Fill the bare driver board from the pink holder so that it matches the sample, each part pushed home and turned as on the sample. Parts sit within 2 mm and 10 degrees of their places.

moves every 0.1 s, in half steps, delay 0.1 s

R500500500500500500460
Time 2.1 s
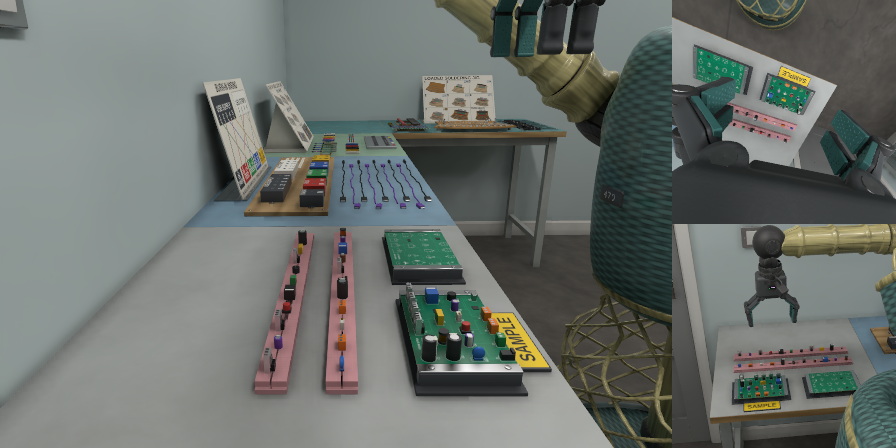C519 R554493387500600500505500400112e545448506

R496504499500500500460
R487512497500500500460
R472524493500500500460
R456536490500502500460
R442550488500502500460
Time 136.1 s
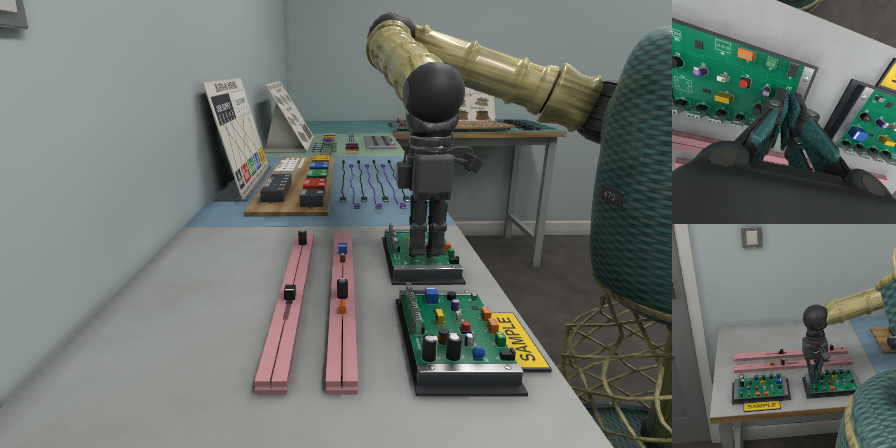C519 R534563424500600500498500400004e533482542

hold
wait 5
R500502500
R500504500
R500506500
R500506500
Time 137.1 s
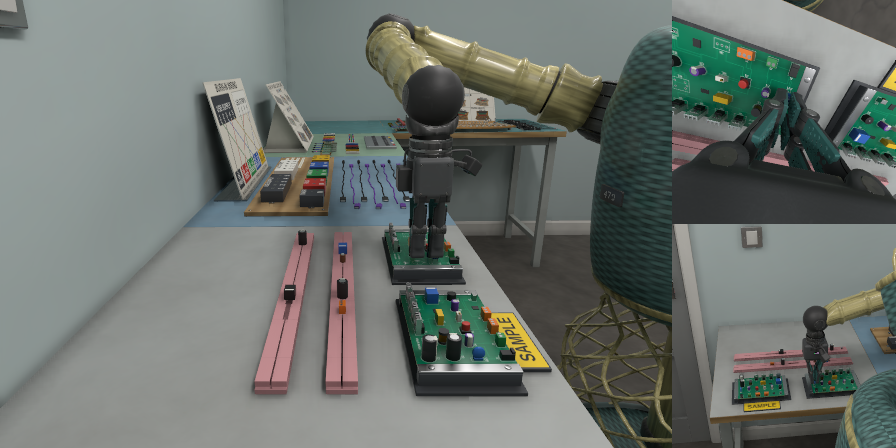C519 R534564424500600500498500400004e533482541

R500508500
R500508500
R501508498
R501508498
hold
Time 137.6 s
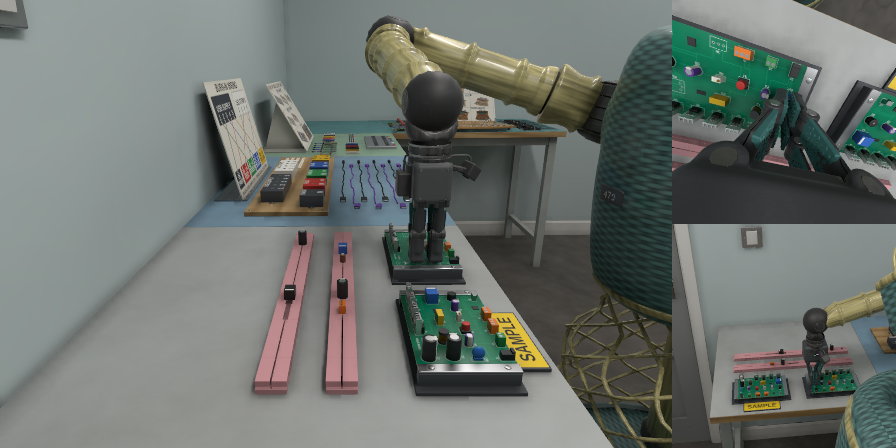C519 R534566424500600500498500400004e533483541

hold
R500500500
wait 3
R501500498500500500510
R501502498500500500503
hold
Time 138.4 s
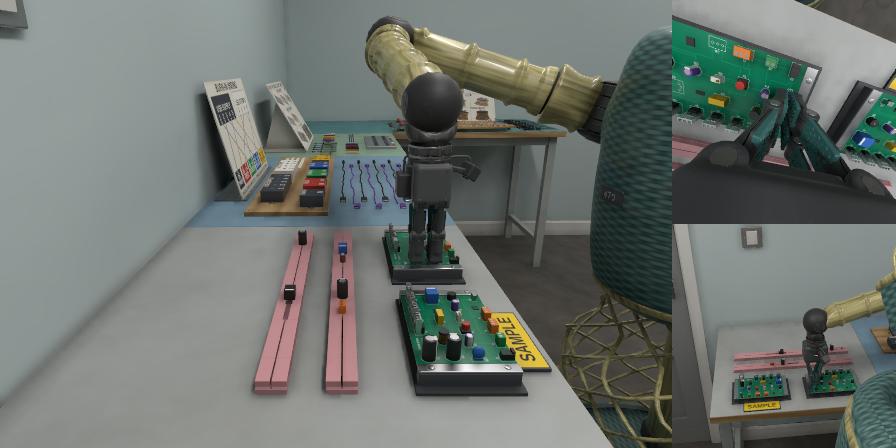C519 R534566424500600500498500400008e533483541

hold
hold
hold
R500490500
R500480500
R499472502
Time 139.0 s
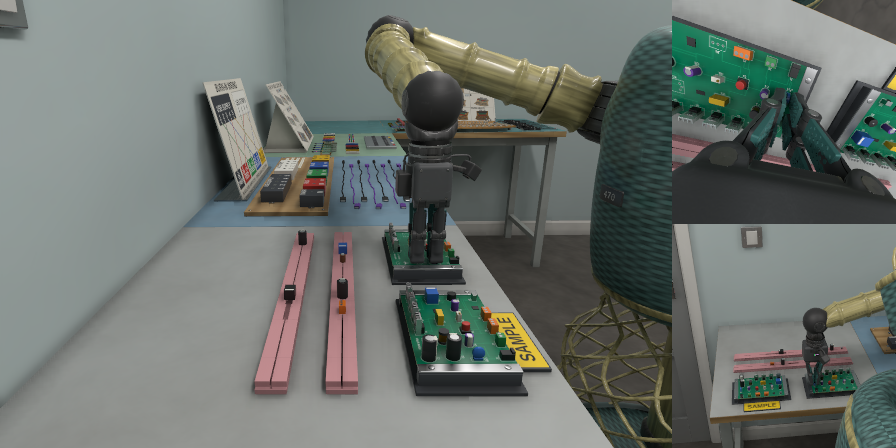C519 R534564424500600500498500400008e533482541

R492468504502500501500
R469470516502500507500
R444476529501500511518
R419488544500500516500
R400498555499500520500
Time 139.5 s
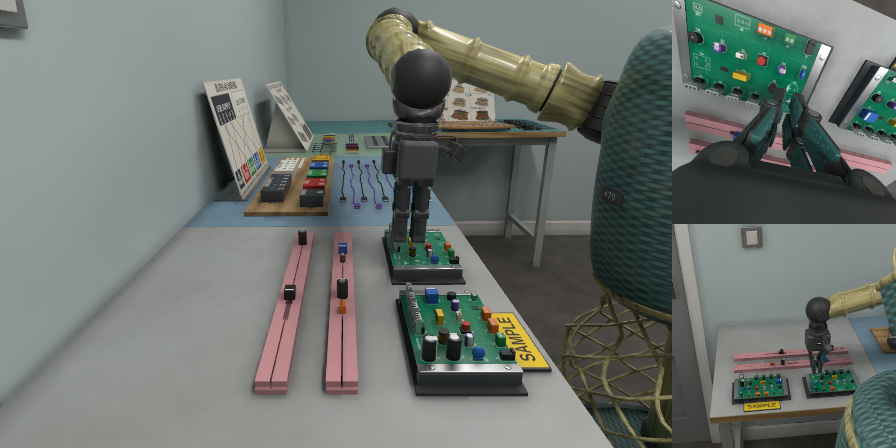C519 R523558430493600500498500400023e536479547

R393504557501500521500
R400506555501500521500e512512539
R420510543502500517500e507514529
R447514529503500513500
R473514514501500508500
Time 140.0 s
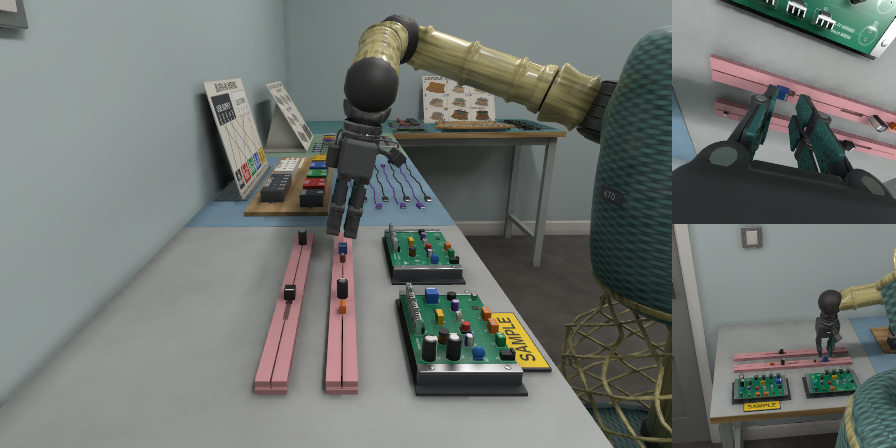C519 R499560442478597500498500400026e539481556

R493514502
R500512500
R501508498
R501504498
hold
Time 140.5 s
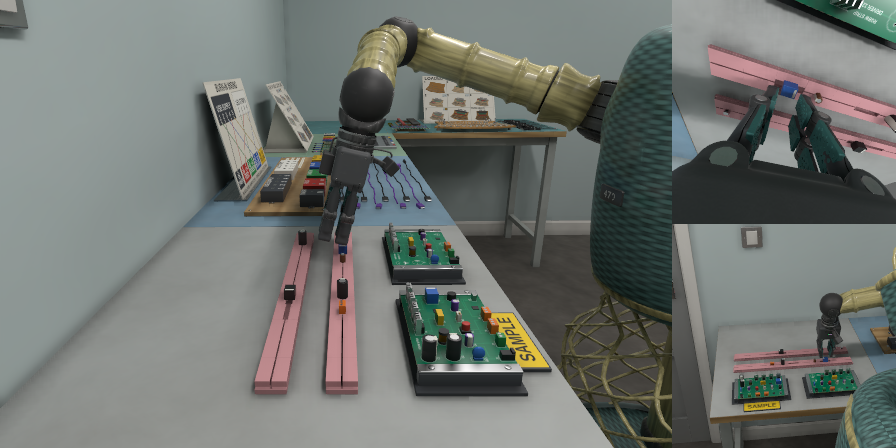C519 R498563443476597500499500400026e539482557

hold
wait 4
R500504500
R500508497
R500510497
R500510500
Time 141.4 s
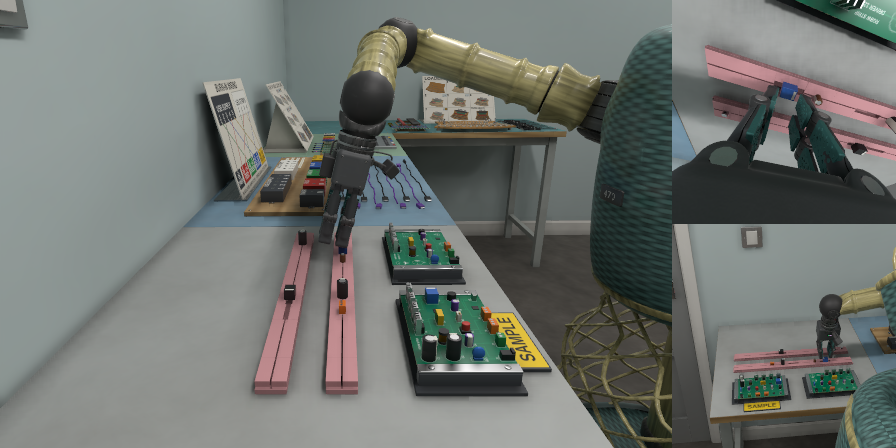C519 R498564442476597500499500400026e538483556

R500508500
R500506500
hold
hold
R501500498500500500474
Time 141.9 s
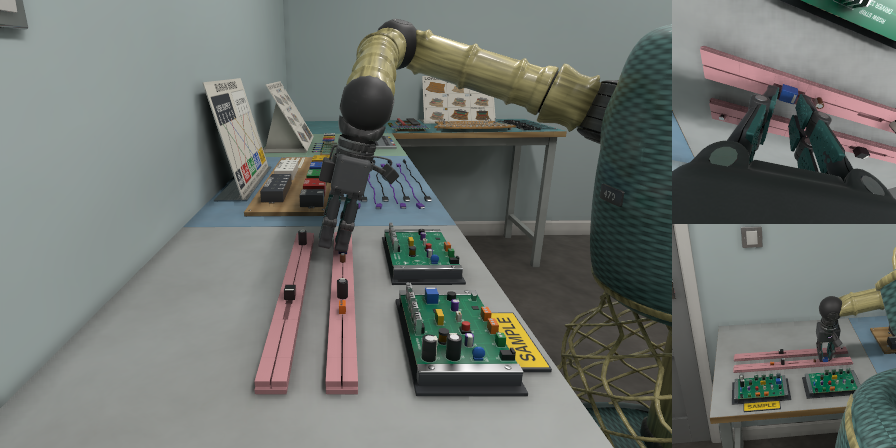C519 R498566442476597500499500400026e538484556

hold
hold
hold
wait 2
R500490500500502500500
R502478501500504500500
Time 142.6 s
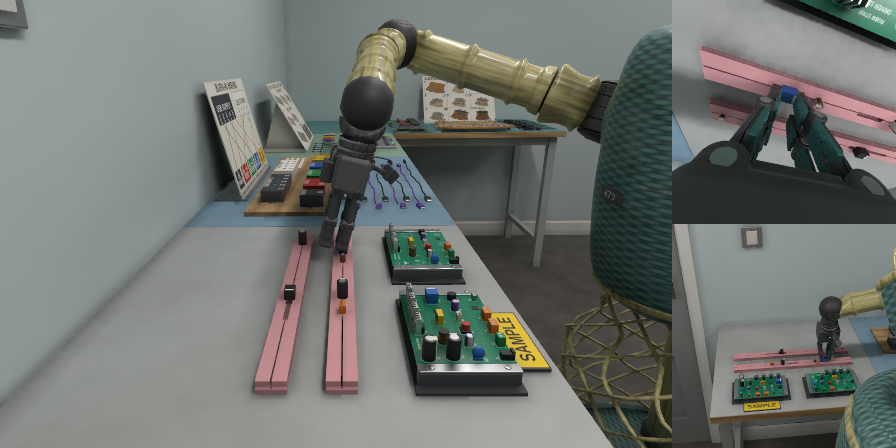C519 R498565442476597500498500400019e538483556

R506466502500512500500
R510462503500524500500
R516466506500540500500
R522472508503552500500e504474485
R527484512503566500500
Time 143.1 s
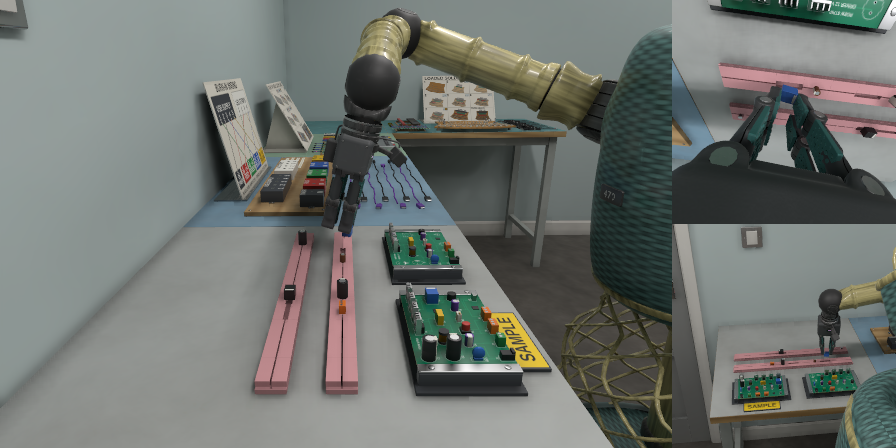C519 R502556444477597507470500405019e540476555

R531496513501578498500
R537500515500588500500
R541500516500594500500
R543498517500600500500
R544498519501606498500e503484490
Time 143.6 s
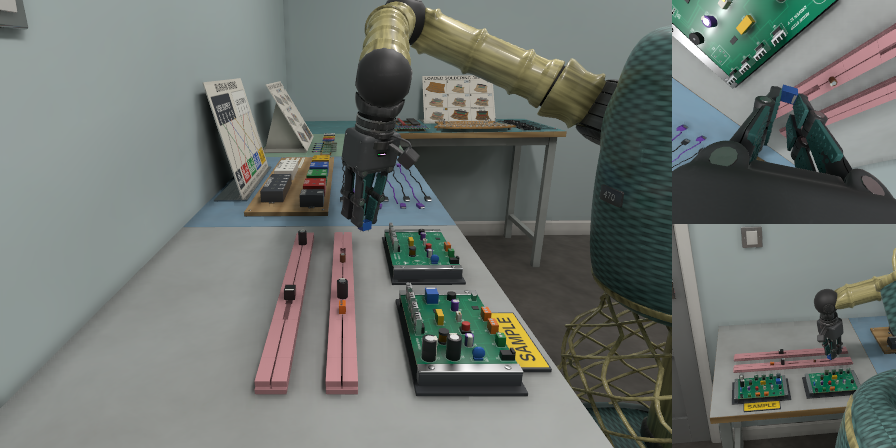C519 R512556449490597522409499459019e541469550

R546498517501608498500
R546500517501610498500
R546500517501610498500
R544500516498606499500
R543498515498600499500
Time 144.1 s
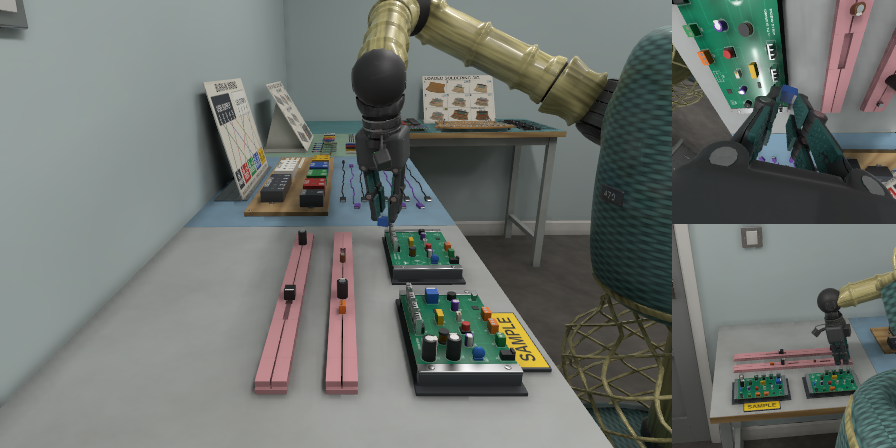C519 R524556453513597520418500557019e545464552

R540498515500596500500e528486539
R537498512500588500500
R532500511498578499500
R526502509498566499500
R522506508501554498500
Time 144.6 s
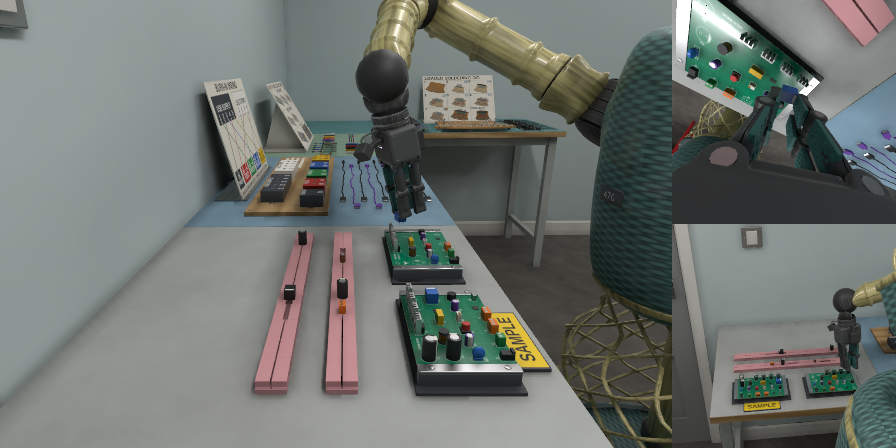C519 R533556457524597504482500598019e553460562

R515510504500538500500
R510516503500522500500
R504516501500510500500
R500516500
R500514500
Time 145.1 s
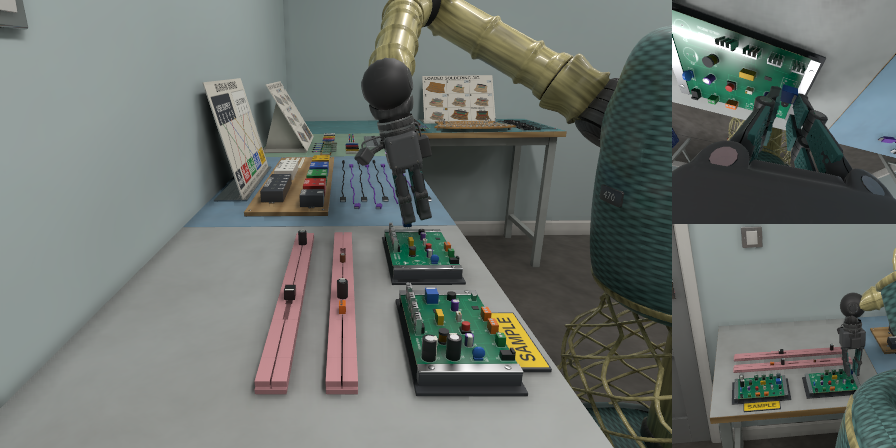C519 R536560458524597500502500600019e554459564

R500510500
hold
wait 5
R503502500
R503506500
R501508498
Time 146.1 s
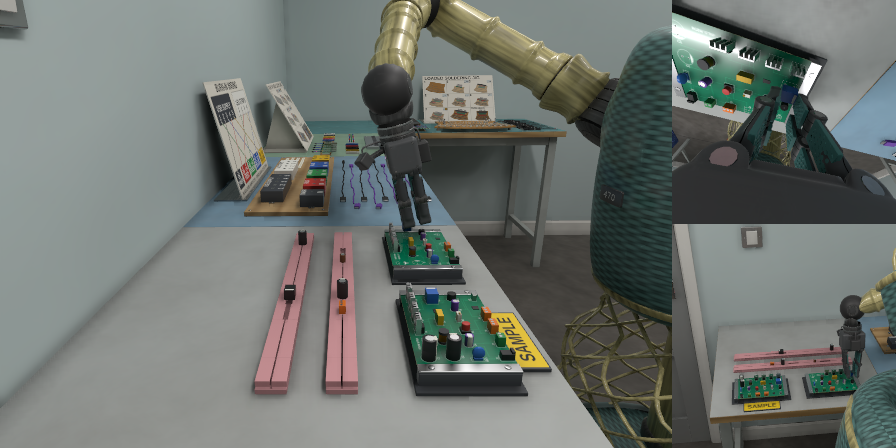C519 R536562458524597500502500600019e554460564

R501506498
R501506498
R501506498
R501508498
R500508500
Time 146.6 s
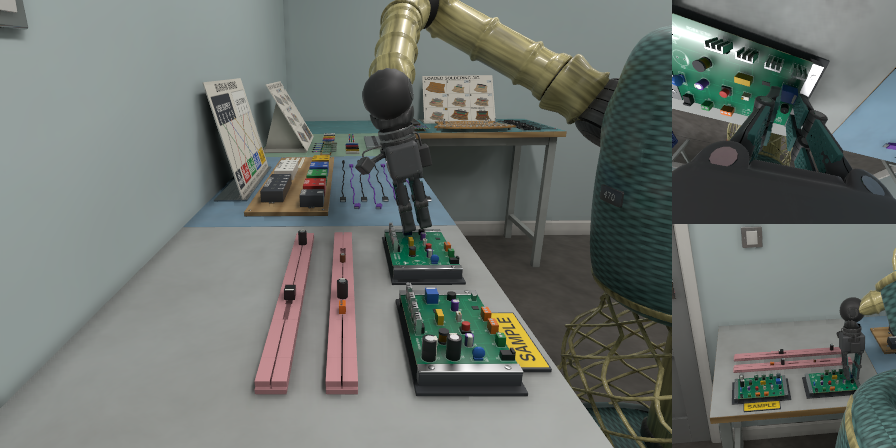C519 R536564457524597500502500600019e553460563

hold
hold
R500500500
hold
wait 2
R500500500500500500510
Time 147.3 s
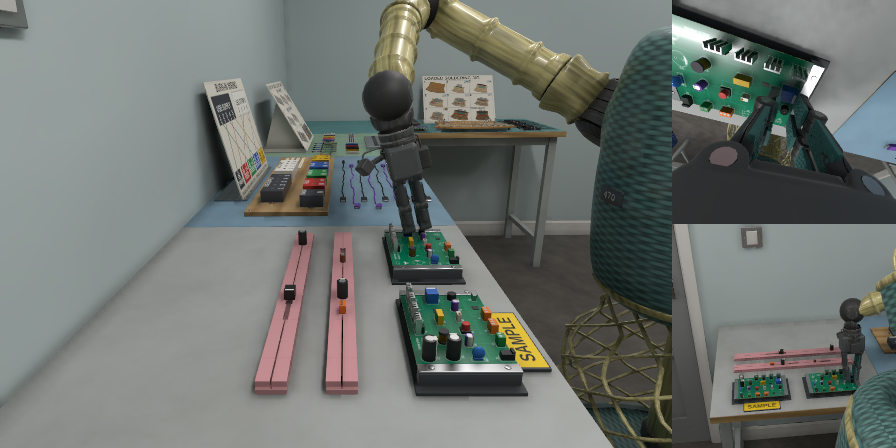C519 R536564457524597500501500600019e553461563

R500502500500500500504
R501502498
R501502498
hold
hold
R500498500
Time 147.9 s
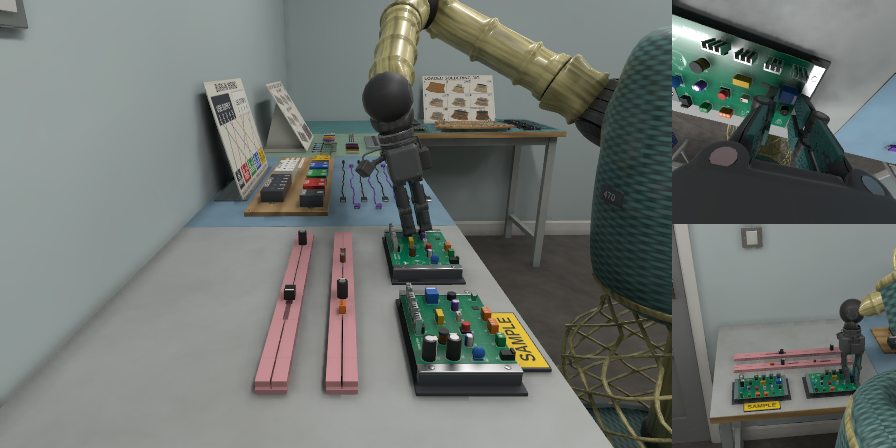C519 R536564457524597500501500600023e553461563

hold
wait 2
R500492500
R494486501
R472478503500500503500
R445476506501500508500
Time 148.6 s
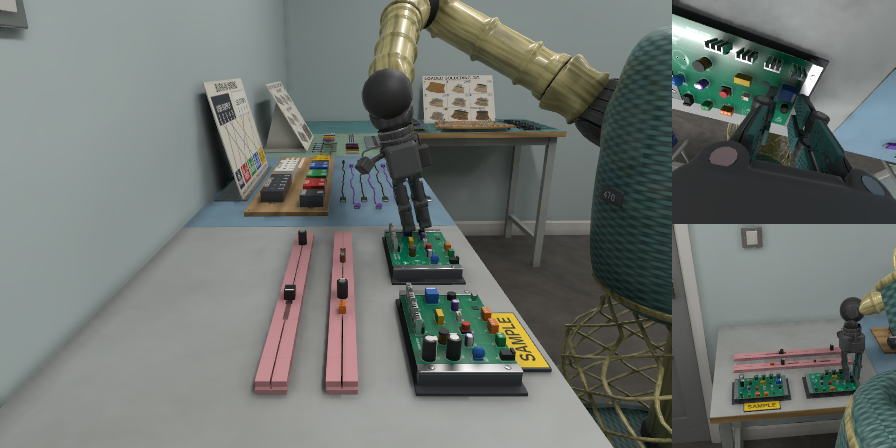C519 R535562458524597500501500600023e554460564

R419478510500500513500
R399484515500500516491
R382492516502500517500
R377500517502500517500
R383506515500500518500
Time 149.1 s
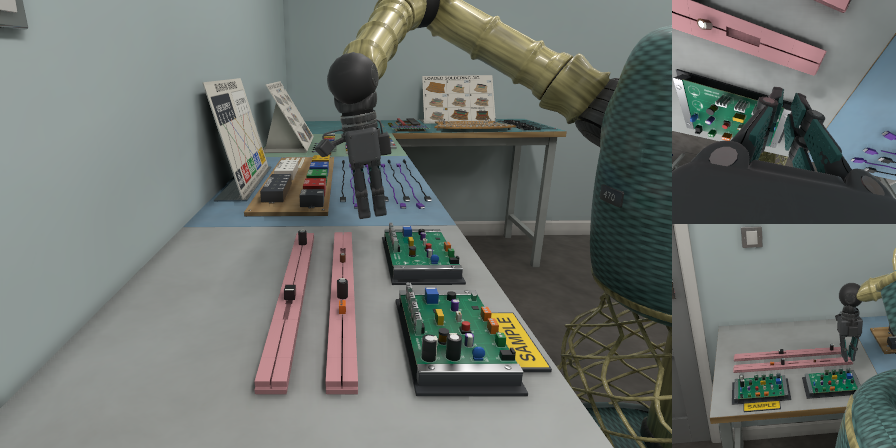C519 R509558461512599500502500600014e552460561

R396510515500500518500
R423516511501500514500
R448522506502500510500e485518493
R475524502e488516495
R492522501
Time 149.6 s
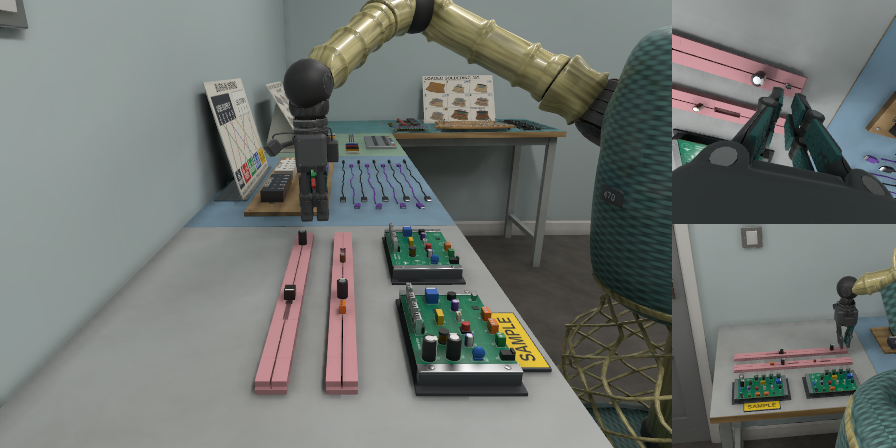C519 R487562464501600500502500600014e548464558

R501516498
R501512498
R500508500
hold
hold
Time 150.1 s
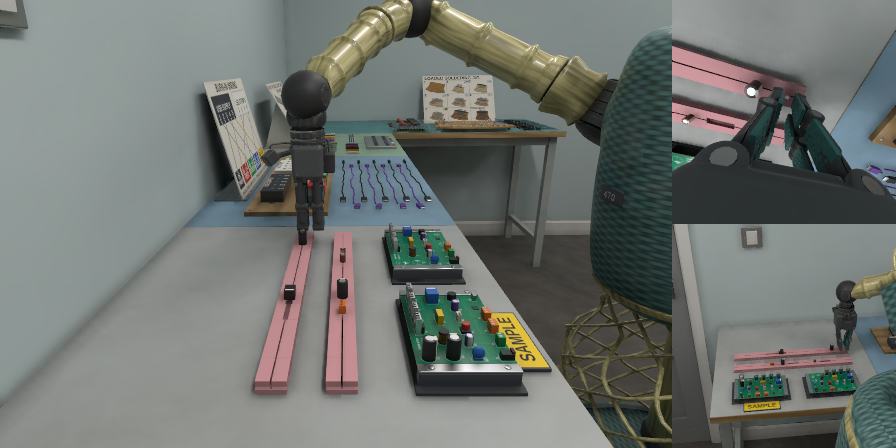C519 R487565464500600500502500600014e547465558

hold
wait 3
R501504498
R504508498
R504510498
R501510498
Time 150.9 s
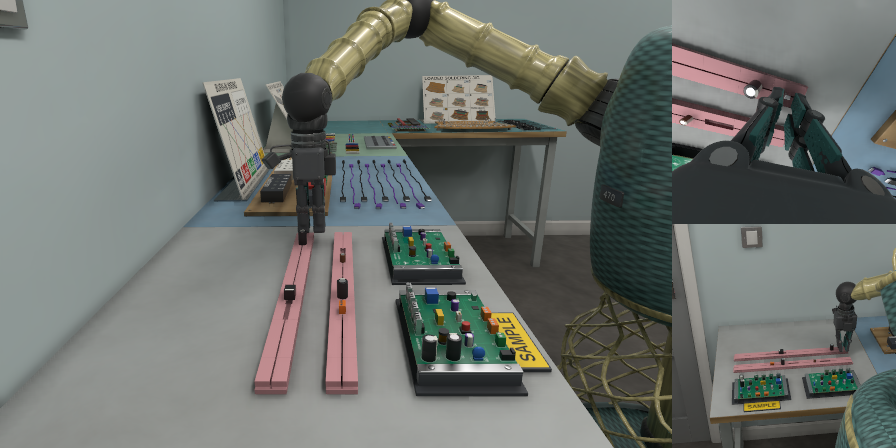C519 R487567464500600500502500600014e547466558

R500508500
R500506500
hold
hold
R501500498500500500486
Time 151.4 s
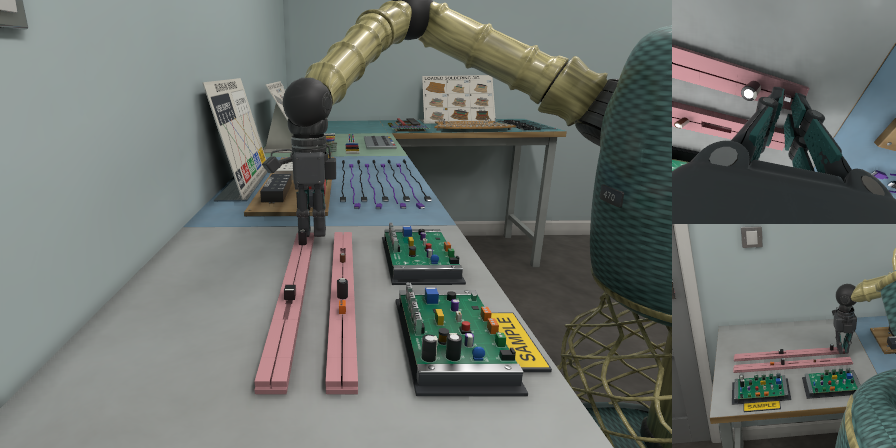C519 R487568464500600500502500600014e546466558

hold
hold
hold
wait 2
R500488500
R506476499
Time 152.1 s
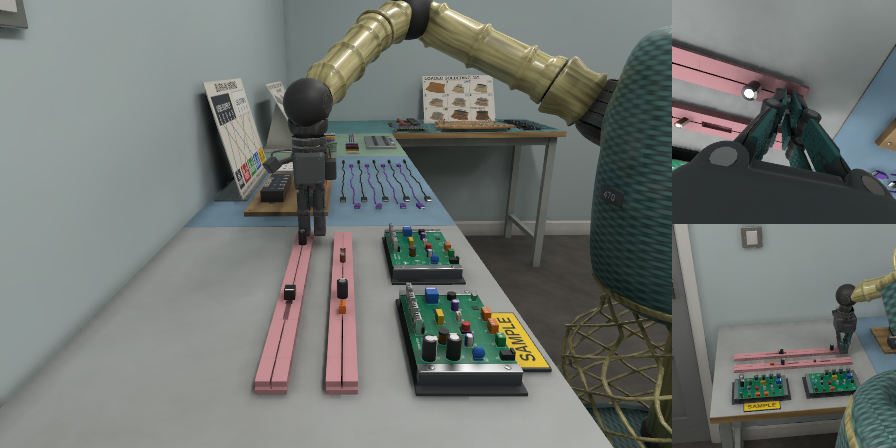C519 R487567464500600500502500600007e547466558

R527462496
R552456494
R580460491
R603470489
R620484488
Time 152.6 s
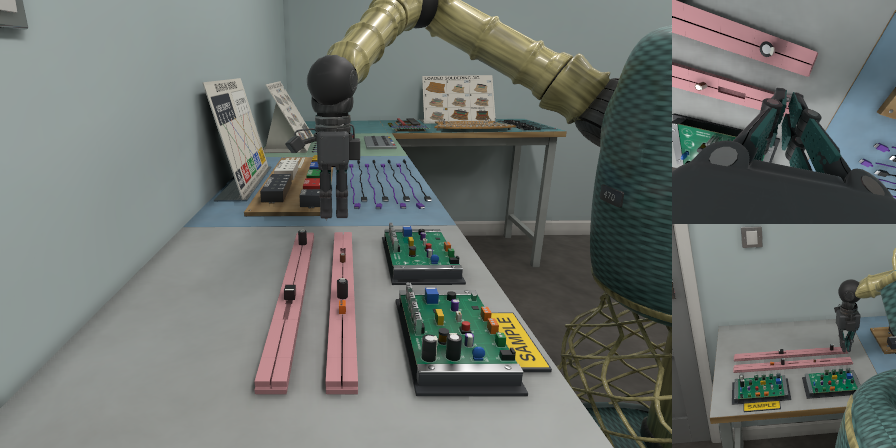C519 R504558462500600500502500600007e554457562

R629494485
R635500485e528474516
R632500485
R620504488
R604508488
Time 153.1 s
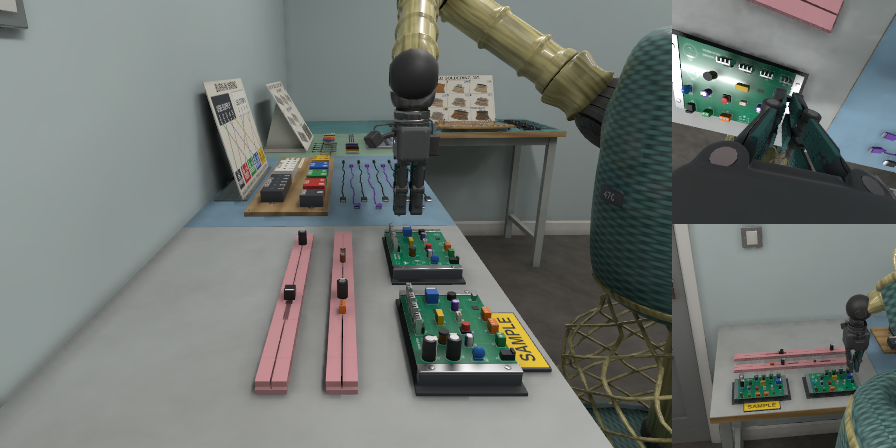C519 R539557459499600500502500600007e562449565

R576514490
R549518494
R523520498
R507520498
R501516498
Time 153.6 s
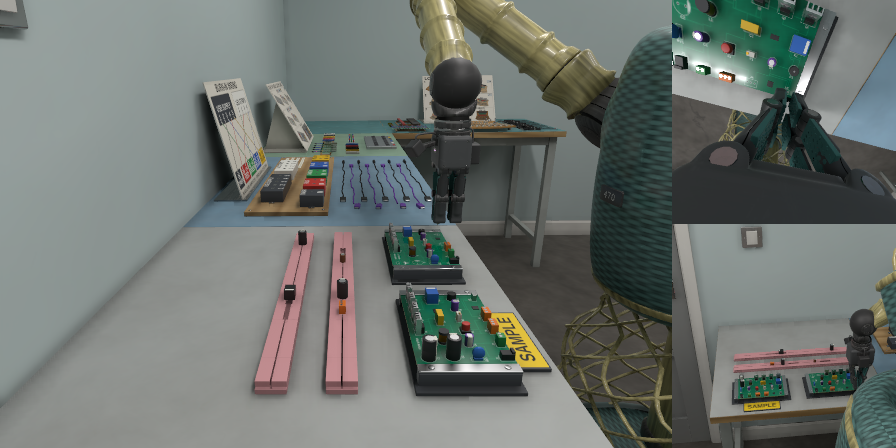C519 R551562458500600500502500600007e562447562

R500512500
hold
hold
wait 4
R500502497
R501506496
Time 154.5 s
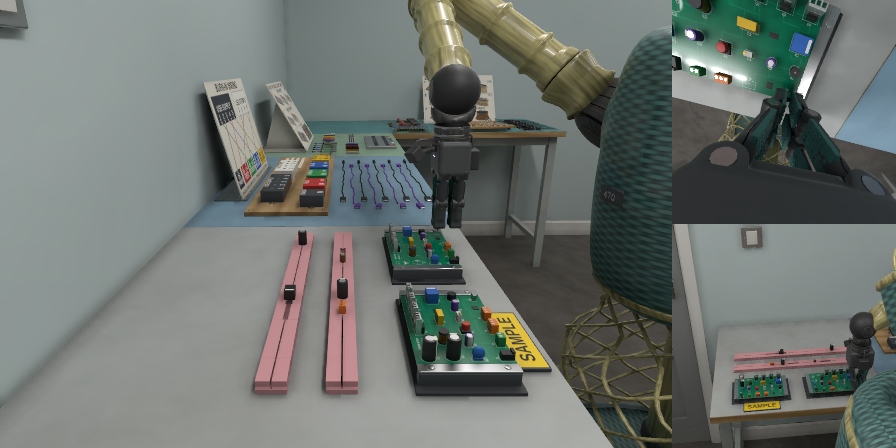C519 R551564458500600500502500600007e561448562

R501508496
R500508497
R500506500
R500506500
R500508500
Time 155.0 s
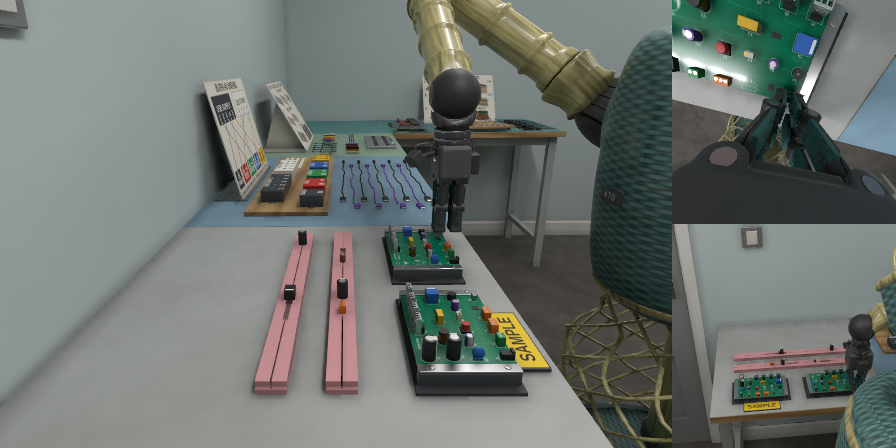C519 R551565457500600500502500600007e560448561

R500512500
hold
hold
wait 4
R502508501
R503504503
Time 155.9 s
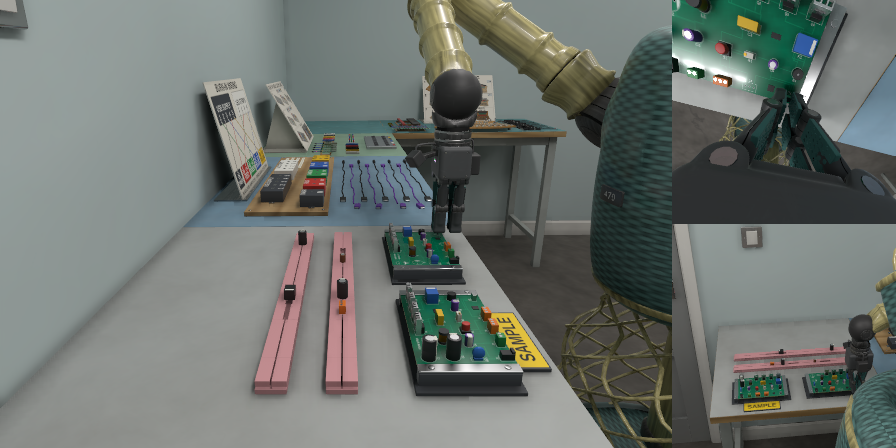C519 R551566457499600500502500600007e560448560

R502504504
R500504503
R501502498
R501502498500500500500
R503500500
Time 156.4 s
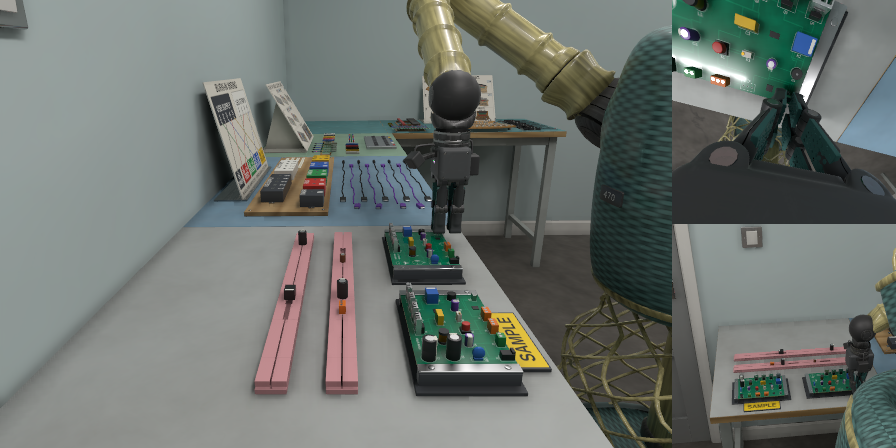C519 R551566458500600500502500600007e560448561

hold
hold
hold
R502500501
hold
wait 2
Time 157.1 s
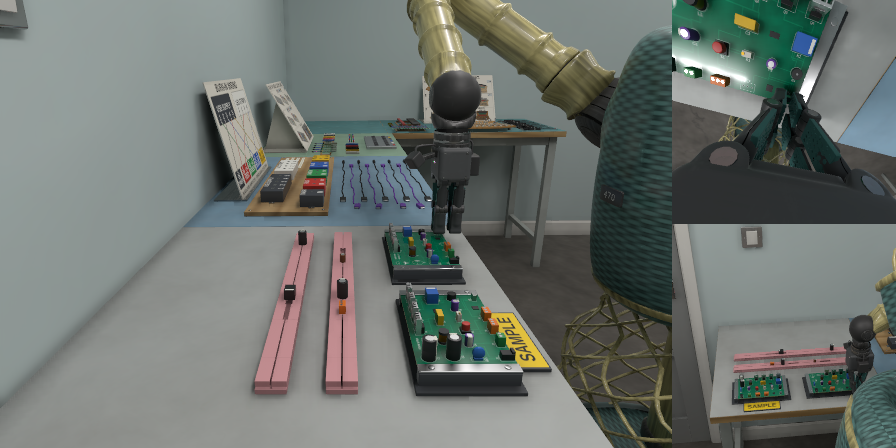C519 R551566458500600500502500600007e560448561

R501502498
R503506500
hold
hold
R500500500500500500500
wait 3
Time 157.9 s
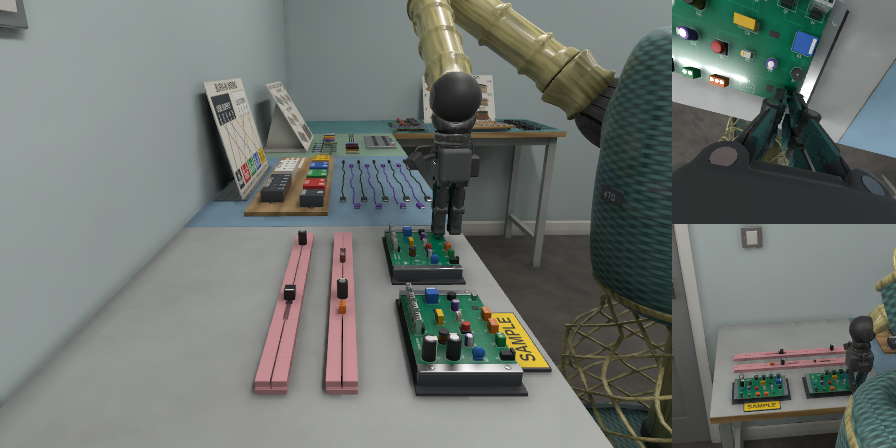C519 R551567458500600500502500600007e560448561

R500500500500500500510
R500500500500500500504
hold
R501500498
hold
hold
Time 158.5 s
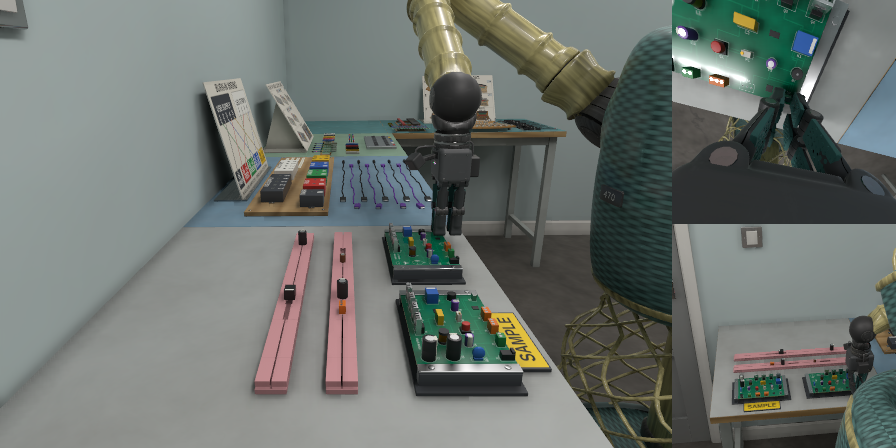C519 R551567458500600500502500600011e560448561

R500490500
R494480501501496498500
R473470501500484500500
R446464499500470500500
R415468499500454500500
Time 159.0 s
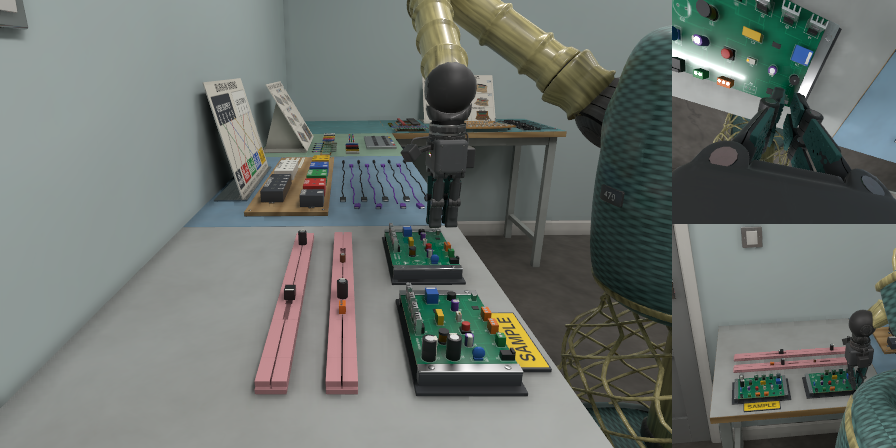C519 R545561458500600500489500599011e561449563

R392478498500440500511
R376490498500430500500
R367498501500426500500
R362502500500424500500
R362502500500422503500
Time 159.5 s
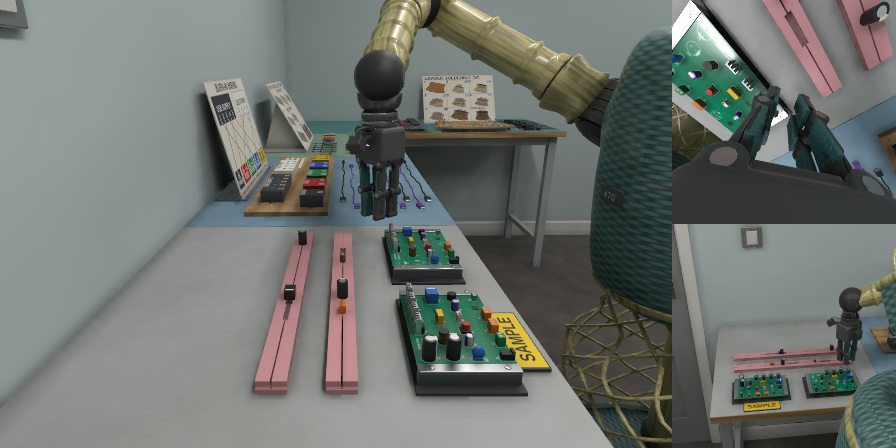C519 R511557457501600500432501573022e552463564

R373504499500428503500e457556480
R389506499500438503500
R418510499499454502500
R447512498500468503500
R473510498500484503500
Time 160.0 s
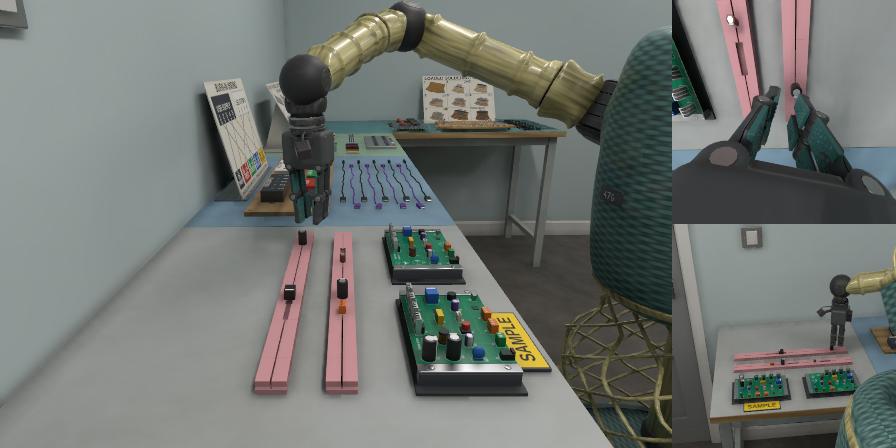C519 R485559457501600500405501530022e543474558

R491510498
R500508500
R503506500
R501502498
hold
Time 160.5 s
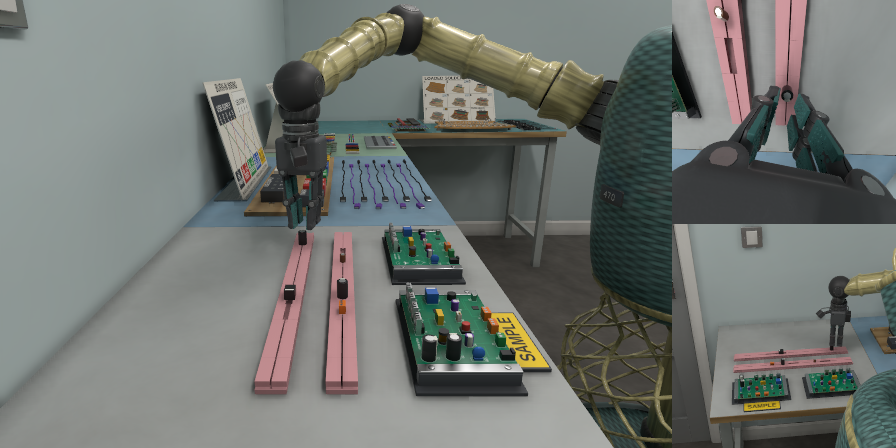C519 R484561457500600500404500528022e542475558

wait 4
R500506500
R502512501
R502518501
R500518500
R501514498
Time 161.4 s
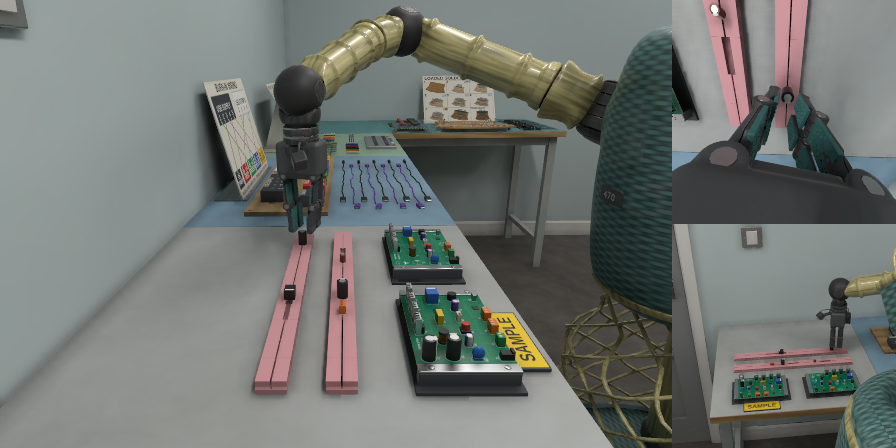C519 R484564457500600500404500528022e542477558

R501510498
hold
R500502500
R500500500500498500478
hold
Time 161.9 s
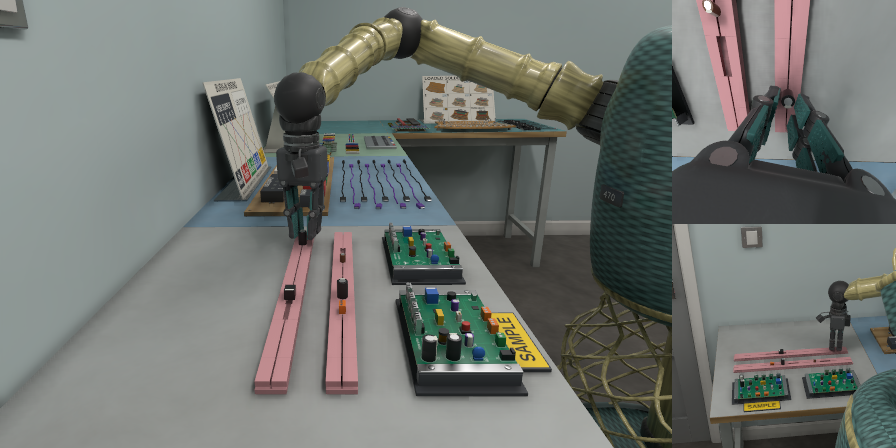C519 R484566457500600500404500528022e541477558

hold
hold
hold
hold
R501488498500502500500
R507476495500506500500
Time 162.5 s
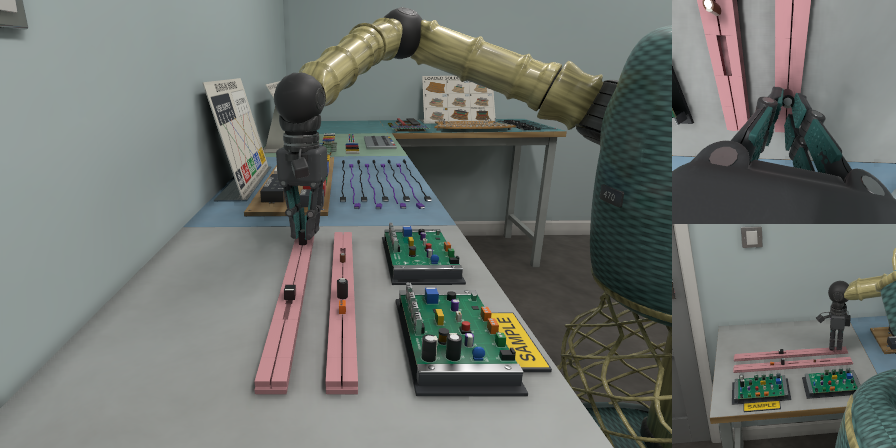C519 R484565457500600500404500528015e541477558

R525462479500526500500
R546456463500548500500
R565462447502566501500
R576474441501576498500
R581484437501582498500
